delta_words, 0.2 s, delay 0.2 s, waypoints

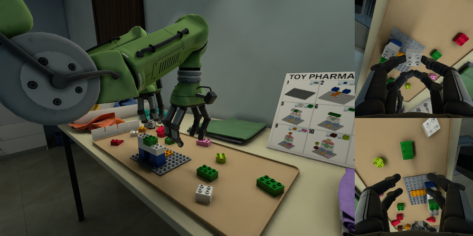R 21 166 453, -5 100 7, -81 0 -59, 54, tips 18 -35 146, 18 35 146, -18 34 146, -18 -34 147. L -83 147 575, 13 99 -2, 26 -1 97, 24, tips 18 20 145, 18 -21 146, -18 -4 146, -18 5 146. Base. Camera 1031, -1 24 97, 100 3 0

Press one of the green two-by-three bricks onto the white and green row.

R right 131 down 27 near 71 tipnear 3 cw 8 tipright 2 close 1t500500500m500500500r500500500 L right 27 up 7 near 96 tipnear 1 cw 25 close 15t500467481i500546469m500544461r500459464 B500500500
